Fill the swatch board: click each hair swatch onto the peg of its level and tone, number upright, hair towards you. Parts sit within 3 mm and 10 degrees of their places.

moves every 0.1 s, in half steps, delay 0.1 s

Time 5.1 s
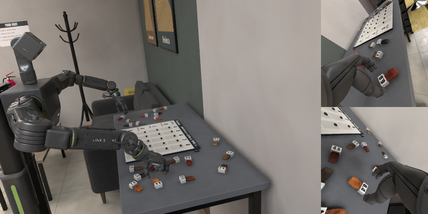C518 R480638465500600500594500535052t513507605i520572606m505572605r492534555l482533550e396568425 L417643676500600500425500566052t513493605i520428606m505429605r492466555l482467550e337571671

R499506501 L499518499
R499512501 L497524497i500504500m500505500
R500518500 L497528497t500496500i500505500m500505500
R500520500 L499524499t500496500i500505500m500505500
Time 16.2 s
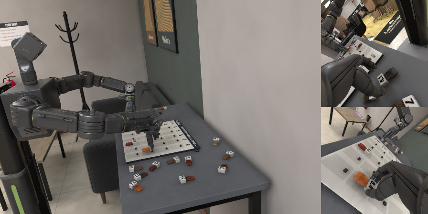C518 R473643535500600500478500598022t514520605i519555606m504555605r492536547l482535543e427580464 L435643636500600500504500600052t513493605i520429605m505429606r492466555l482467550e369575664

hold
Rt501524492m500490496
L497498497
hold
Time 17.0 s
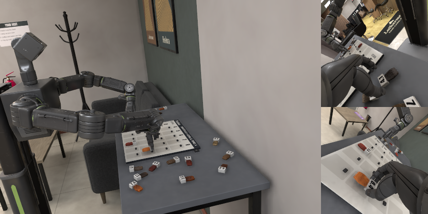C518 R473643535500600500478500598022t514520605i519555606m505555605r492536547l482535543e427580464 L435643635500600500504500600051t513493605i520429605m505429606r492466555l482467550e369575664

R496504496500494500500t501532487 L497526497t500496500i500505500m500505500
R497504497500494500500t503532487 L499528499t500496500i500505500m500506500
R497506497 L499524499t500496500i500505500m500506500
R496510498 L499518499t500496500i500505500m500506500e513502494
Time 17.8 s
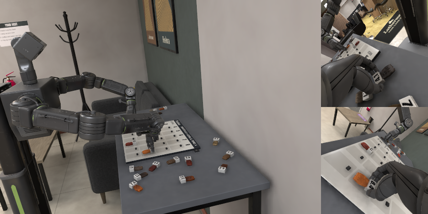C518 R472646534500600500474500597022t512520605i521554605m505555606r492536547l482535543e427582466 L435649635500600500504500600028t513483605i520442606m505443606r492466555l482467550e371577663

R497532497 Lt500499500i500506500m500501500
R497536497 Lt501492498i499504499m500504498
R497536497 Lt502479494i498508497m500509496r500500498l500500498
R499532496 L501498499t503468489i498512495m500514494l501500498
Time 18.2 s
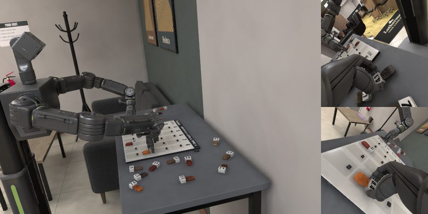C518 R472647534500600500474500597022t512519604i521553605m505554604r492536547l482535543e427583466 L434649635501600500504500600025t512483605i520446606m505446606r492466555l482467550e371577663

R499524496e503504506 L501490499t503468488i498515494m499514493r500500497
R499514496 L501476499t503468488i498516494m499516493l501499498
R499506496 L503460497r500500498
R499498496 L503448497r500500498l500500498
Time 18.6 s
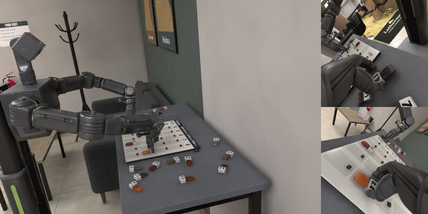C518 R472647535500600500474500597022t512519604i521553605m505554604r492536547l482535543e428583467 L435647635500600500504500600022t512481604i520446605m506446605r492466552l483467547e371576663

R499494496 L500448497r500500498l500500498
R497492497 L499454499
Rm499485493 L497470500r500500498l500500498
hold
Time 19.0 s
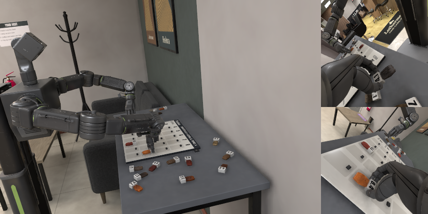C518 R472647534500600500474500596022t512519604i521554605m505554605r492536547l482535543e428582466 L435639635500600500504500600022t512481604i520446605m506446606r492466550l482466545e369574664

L496492498
Lt505468488r500499498l500499499
hold
hold
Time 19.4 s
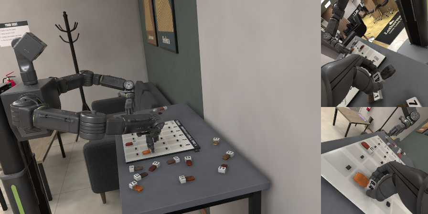C518 R472646534500600500474500597022t512520604i521554605m505554605r492536547l482535543e427582466 L435638635500600500504500600022t512481605i520446605m506446606r492466548l482466544e368573665

R497498497t502517496i498492498m500492497
R497500497t500499500i500499500m500499500
R497502497i500501500m500501500
R499500499t500499500i500502500m500502500 L499500499
R499490499t500499500i500502500m500502500
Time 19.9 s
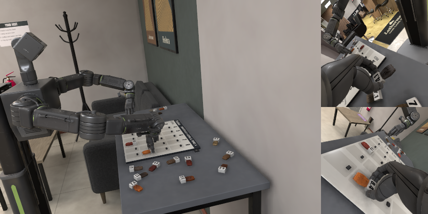C518 R472646534500600500474500597025t512517605i521555606m506556606r492536547l482535543e427582466 L435638635500600500504500600022t513481605i520446605m506446605r492465548l482466543e368573665

R499476499t500498500i500503500m500503500
R497464497t500493500i500508500m500508500r500499503l500499503
R497458497t500490500i500513500m500513500
R497462500i499513500m500512500r500498506l500498505
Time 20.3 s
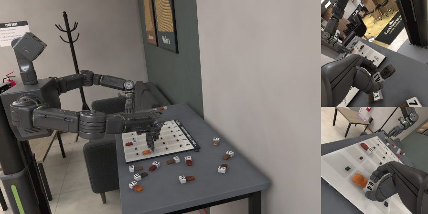C518 R472644534500600500474500597032t512515605i521559606m506560606r492536547l482535543e427581465 L435638635500600500504500600022t513481605i520446605m506446605r492465548l482466543e368573665

R497470500r500500503
R499482499t501498500r500500503l500500502
Rr500500502l501500501
Rl501500501
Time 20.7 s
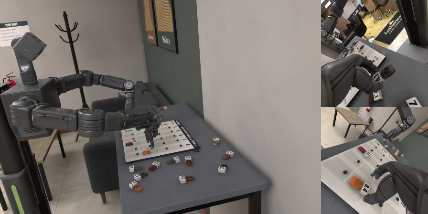C518 R472638534500600500474500596052t512507605i520572606m506571606r492535552l482533548e427578464 L435638635500600500504500600022t513481605i520446605m506446605r492465548l482466543e368573665

Rl501499502
Rr500500501
Rl500500501
Rr500500501
Rr500499501
R497500497
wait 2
R497498497 B501502498
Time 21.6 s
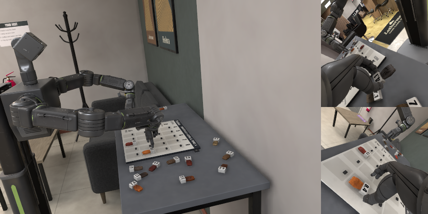C518 R472638534500600500474500597053t513506605i520572606m506571605r492534556l482533550e427578464 L435638635500600500504500600022t513481605i520446605m506446605r492465548l482466543e368573665

B505509490
R499498499 B512519479
B518529469
B523537461
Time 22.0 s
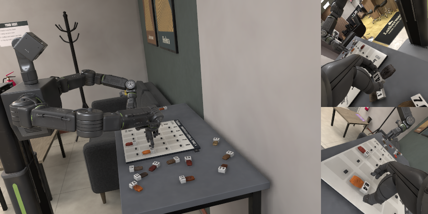C518 R473638533500600500477500597053t513506605i520572606m506571605r492534556l482533550e427578465 L439638635501600500508500600022t513481605i520446605m506446605r492465548l482466543e374573668

B528544453
B532549446
B534552442
B535554440
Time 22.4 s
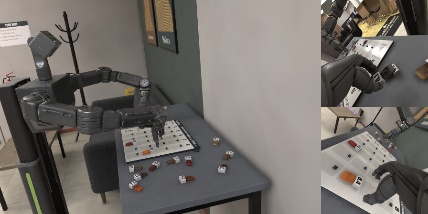C518 R481638534500600500491500600053t513506605i520572606m506571605r492534556l482533550e425578473 L461638640500600500521500598022t513481605i520446605m506446605r492465548l482466543e401573680

B536554440
Lt503468487i498515495m498516492r500499499l500499499 B535552442
B532549447
B528544452
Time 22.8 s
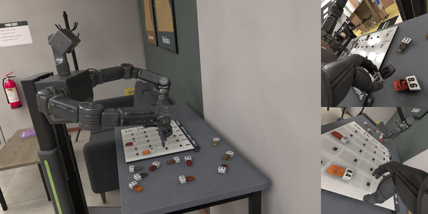C518 R490638532500600500509500600053t513506605i520572606m506571605r492534556l482533550e423578482 L489638640500600500539500592022t513481605i520446605m506446605r492465547l482465543e437573690

B523537459
B518529468
B512520479
B506510489
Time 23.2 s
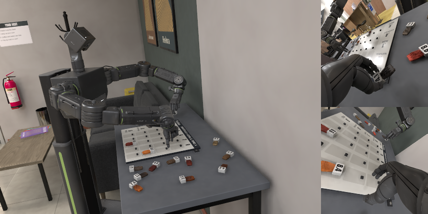C518 R495638530500600500521500598053t513506605i520572606m506571605r492534556l482533550e423578488 L509639637500600500550500587022t513480604i521445605m504446605r492464547l482465542e463573694

hold
hold
hold
hold
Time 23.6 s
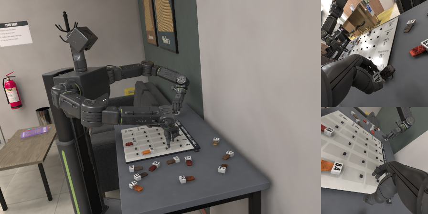C518 R496638529500600500523500597053t513506605i520572606m506571605r492534556l482533550e423578489 L511638636500600500552500586022t513480604i521445605m504446605r492464547l482465542e467573694

hold
hold
hold
hold
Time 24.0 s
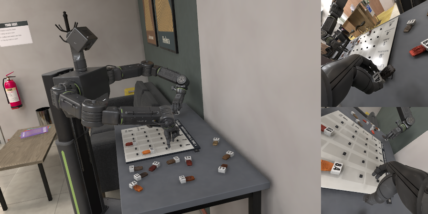C518 R496638529500600500523500597053t513506605i520572606m506571605r492534556l482533550e423578489 L512638636500600500552500586022t513480604i521445605m504446605r492464547l482465542e467573694

R483498491500498500500 L486496488500494500500t502470488m500515493r499499500
R468498483500494500500 L477498475500486500500t502472490i497514495m500514494
R448498469500490500500 L462498459500478500500t502473490i497513495
R428498457500486500500 L449496444500468500500t502474491i498513496m500513494
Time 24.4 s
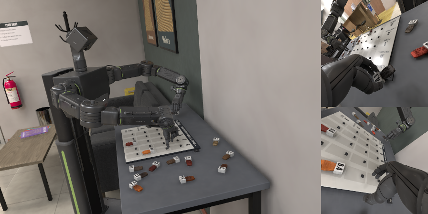C518 R494638528500600500522500598053t513506605i520572606m506571605r492534556l482533550e421578488 L510638634500600500549500587022t513480604i521445605m505446605r491464547l481465542e467573694

R408498443500480500500 L431496427500458500500t502475492
R391498434500478500500e417492448 L421498413500450500500i499512496e482488516
R380500428500476500500e409492450 L412498404499446499500t502476492m499513495e495486510
R376502426501474501500e402492454 L411500402497444500500m499512495e507482496
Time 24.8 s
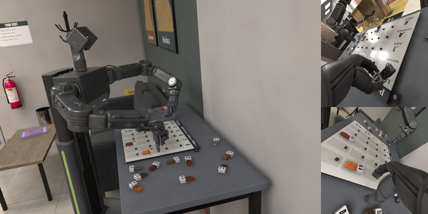C518 R481638520500600500512500599053t513506605i520572606m506571605r492534556l482533550e410578480 L501638623500600501529499596022t512481605i521446605m506446606r491464547l481465542e464572698

R382506429501476501500e407494463 L412502404497448500500
R391510434501478501500 L419508411497452500500
R408516443501480501500 L430512423496458501500
R424520455500484503500 L442514439496466501500
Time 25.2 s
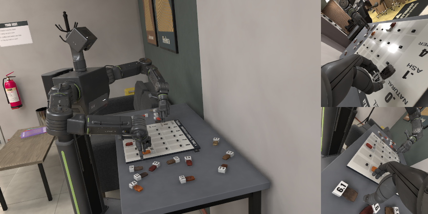C518 R461639508501600500499500600053t513506605i520572606m506571605r492534556l482533550e394576473 L487639608501600502498498600022t512481604i521446605m505446606r491464547l481465542e466569696

R445520469499488501500 L458516457496474501500
R463518480499492501500 L472514472497482500500
hold
R489504497 L492504494
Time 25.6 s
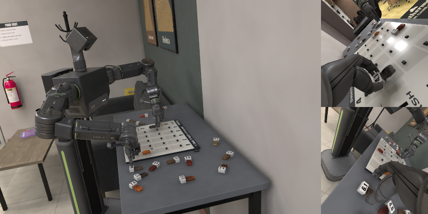C518 R451642501500600500491500600053t513506605i520572606m506571605r492534556l482533550e386577471 L479642599500600500482500598022t512481604i521446605m505446606r491464547l481465542e469571691

hold
hold
hold
hold
hold
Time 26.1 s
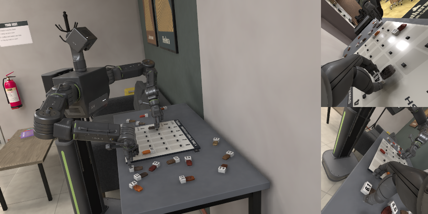C518 R450643501500600500490500600053t513506605i520572606m506571605r492534556l482533550e385577471 L478643598500600500480500598022t512481604i521446605m505446606r491464547l481465542e470572691

hold
R500498503 L500500503
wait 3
R500508503t500502500i500498500m500497500 L498502504500502500500t503473491i498513496m499514494
R500518503t500504500i500496500m500495500 L498504504t504469489i497515495m499516493
R500526503t500504500m500495500 L500506503t504469488
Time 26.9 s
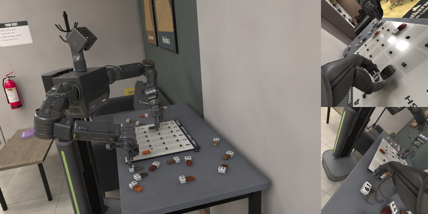C518 R450643501500600500490500600052t513507605i520572606m506571606r492534556l482533550e385577471 L478643598500600500480500598022t512481604i521446605m505446606r491464547l481465542e470572691

R499530501t500504500i500496500m500495500 L500506503500502500500i497516494m500516492
R499526501t500504500i500495500m500494500 L499508501
R499520501t500504500i500495500m500494500 L499512501
Rt500504500i500495500m500494500 L499516501
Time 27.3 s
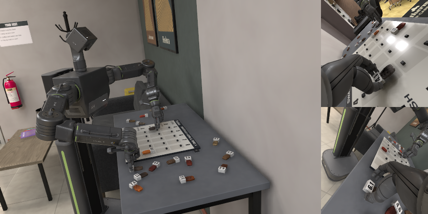C518 R450648501500600500490500600042t513511605i520567606m506564606r492534556l482533550e386579472 L478644599500600500481500598022t513480604i520445605m505446605r491464547l481465542e470572691

Rt500504500i500494500m500494500 L499518501
Rt500505500i500494500m500494500 L499522501
Rt500505500i500494500m500494500 L497526503
Rt499505500i500494500m500494500 L497530503
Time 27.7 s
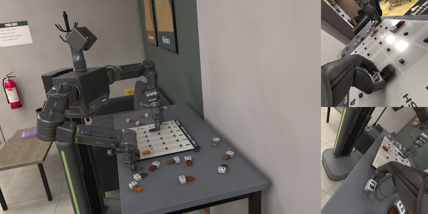C518 R450649501500600500490500600030t513516605i520560606m506557606r492534556l482533550e387580472 L479647598500600500481500598022t513481604i520446605m505447605r491464547l481465542e470574690

Rt499500500i500494500m500499500 L498534504
Ri500494500 L498534504
Rt500509498i500497499m499495498
R503490500t502523494i499492497m499489496r500500498l500500498 L500522506
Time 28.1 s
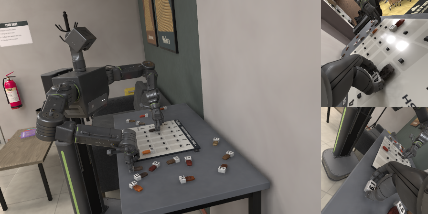C518 R450649501500600500490500600026t512516605i520554606m506555606r492534556l482533550e387580472 L478648598501600499481501598022t513482604i519447604m505448604r491464547l481465542e470574690

R501476501t504533489i498488495m499485493 L498514507
R501458501t504534487i498485494m499484492r500500497l501500498 L498504507
R500448503m499483492l501501498 L498496507
R500448503i497484494r500500498 L498492507
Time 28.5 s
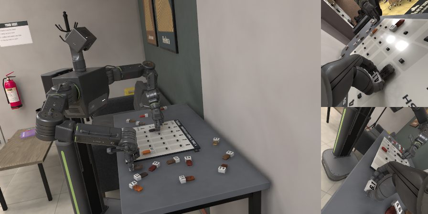C518 R450646501500600500490500600022t513519605i520554605m505554606r492533553l482533548e386579471 L478647598500600500481500598022t513482604i519447604m505448604r491464547l481465542e470574690

R499454501r500500498l500500498 L497490506
R497468503r500500498l500500498
Re503490500
Rr500500498l500500498
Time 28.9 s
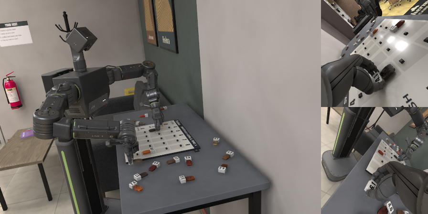C518 R450639501500600500490500600022t513519605i519554605m504554606r492533551l482533546e384577471 L479647598500600500481500598022t513481604i520446605m505447605r491464547l481465542e470574690

hold
hold
Rr500501498l500501499
hold
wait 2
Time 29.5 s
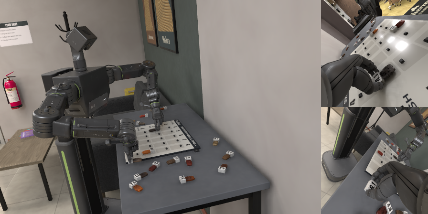C518 R450638501500600500490500599022t513519605i519554605m504553606r492534548l482534543e384575471 L479647598500600500481500598022t513481604i520446605m505446605r491464547l481465542e470574690

hold
R501498510500508500500t502530489i499485495m500485493r499501499l500501499 L497498503t501484496i499509498m500509497
R505498517500518500500t501528490i499486495 L497502503t500501500i500501500m500501500
R509498527500530500500t501527491m501486494 Li500499500m500499500
R514498536500542500500t501526491i499487495r500501500 L498500504t500501500i500498500m500498500
R521498546500556500500 L498490504t500501500i500498500
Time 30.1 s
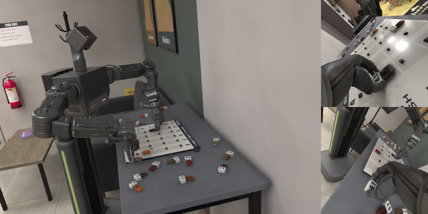C518 R451638503499600500498500600022t513519605i520554606m504554606r491535547l482535542e384576471 L478647598500600500481500598026t513483605i520444606m505445606r491464547l481465542e470574690

R524498554501566499500t501525492i498488496m499487494 L498476504t500502500i500498500m500498500
R528498558500572497500t502525492 L499466514t500506499i500492499m500491499r500501503l500501503
R528498561500576497500e493492498 L502462528t500510499i500486499m500483498l500501502
R528498561501578499500e503490500 L505468547t500509500m500486500r500502506l501502505e466474539
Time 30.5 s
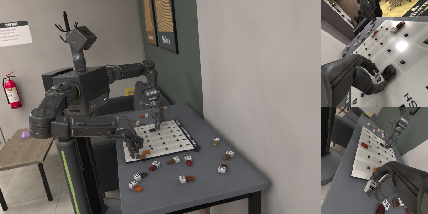C518 R455638511499600499533501594022t511519605i520553605m506554606r491536547l482535542e381576471 L479644599500600500481500598031t513485604i520441606m505441606r491464547l481465543e469572691

R528498561501578499500e511490501 L505474565500498500500m500492500r500500503l501502503
R527498562501576499500e525494504 L510480585i500498500m500499500r500500503l501502503
R528496564500576497500t504525492i499489496 L512486603500496500500r500500502l501501502
R528496564500576497500 L513492612t500499500
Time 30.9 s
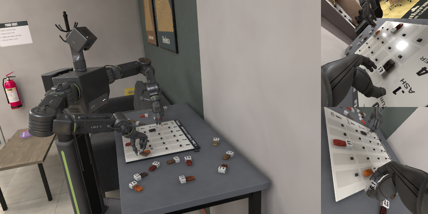C518 R460639521499600499571502571022t511519604i520553605m506554606r491536547l482535542e382574470 L480639609500600500481500598053t513494604i520428605m505428605r491465552l482467547e462569700

R528496564500576497500 L513496615500496500500r500500502l500500501
R531496561502578496500 L513498615l500500501
R533496560502580496500 L513500615r500500501
R533496560502580496500 L514500617501498501500l500499501
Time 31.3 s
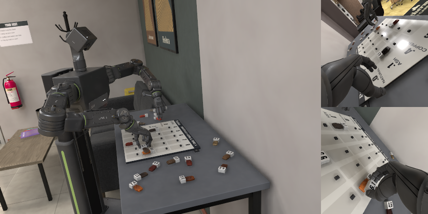C518 R465638531498600499594502534022t513519605i520554605m506554606r491536547l482535542e391576472 L482638628500600499478501598052t513493604i520428605m505428605r491465554l482468549e445571713

R530496559502578496500e605528547 L514500617501496501500r500501501
R530498559500578497500e619508559 L514500617
R530498562501578499500e637466579 L514500617501496499500
R530498562500578500500 L513498615
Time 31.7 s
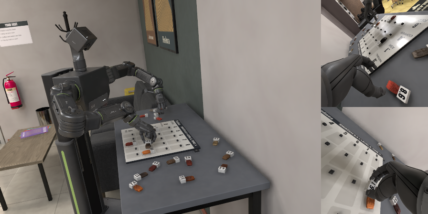C518 R470638541499600500599501490022t513519605i520554605m506554606r491536547l482535542e408581479 L485638647500600499477501597052t513493604i520429605m505428605r491466555l482467550e430574720

R528498558500578500500e648362630 L513498615501496499500e446518512
R527496554497578500500e632352653 L513500615e454516509
R529496549496578498500e606372663 L513500615e467516506
R529496552496578498500e580410662 L513500615501498501500
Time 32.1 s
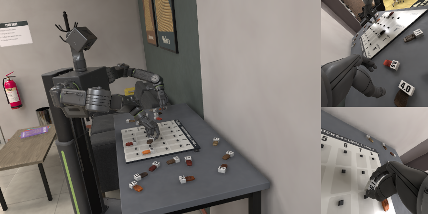C518 R475639552499600501585502448022t513519605i520554605m506554606r491536547l482535542e432563498 L488638667500600499475501597052t513493604i520429605m505428605r491466556l482467550e420577722

R529498555499578499500e559440654 L513500612501496501500
R526502555499574499500e544466641 L513504607
R523508552500568500500e532486625 L512510600501496499500
R519512545500556500500e522496604 L509514584
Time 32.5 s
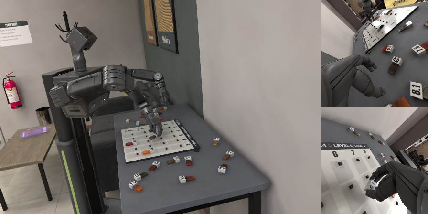C518 R481639561500600500554500416022t513519605i520554605m506554606r491536547l482535542e444551524 L491639686500600499473501596052t513493604i520429605m505428605r491466556l482467550e416579722

R515516535501546499500t504525492e516508583 L508518568
R510516526501532499500e510510559 L503518548503498500500
R506514516500522500500e508516539 L501516531
Re505510523 L499508517
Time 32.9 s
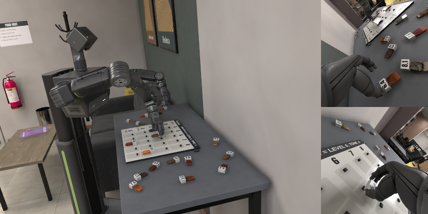C518 R484641567500600500528500404022t514519605i520554605m506554606r491536547l482535542e447551539 L493642699500600499472501596052t513493604i520429605m505428605r491466556l482467550e417579722

hold
hold
hold
hold
hold
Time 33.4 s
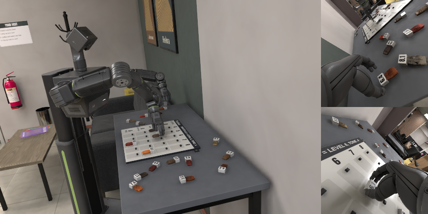C518 R485642569500600500523500403022t515519605i520554605m506553605r491536547l482535542e447552542 L493643702500600500472500596052t513493604i520429605m505428605r491466556l482467550e418579722

Rt501525492 L497498497
R497500494 L497498494
hold
hold
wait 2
